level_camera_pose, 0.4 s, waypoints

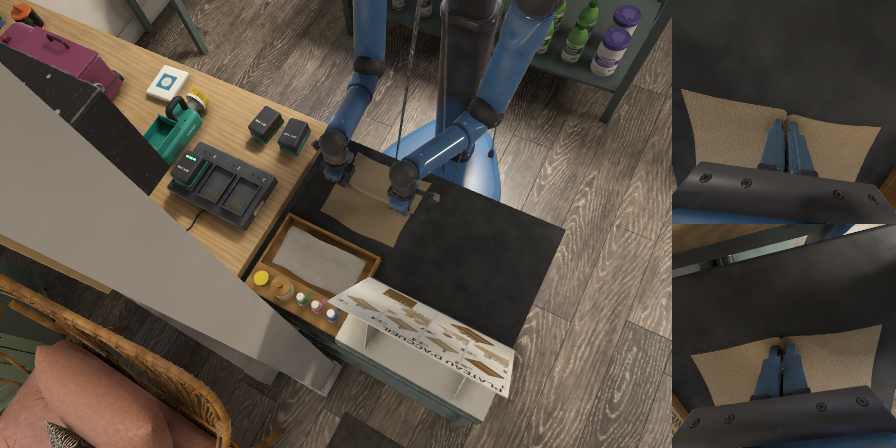R -180 1414 744, 0 100 -1, 52 0 86, 7. L 5 1414 634, 0 100 0, -51 0 -86, 8. Base. Camera 2278, -13 91 39, 99 14 0
R455854436500600499552500586007 L501854409500600500449500414008 B500500500

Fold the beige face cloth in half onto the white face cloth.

R455854436500600500552500586000 L501854408500600500449500414002
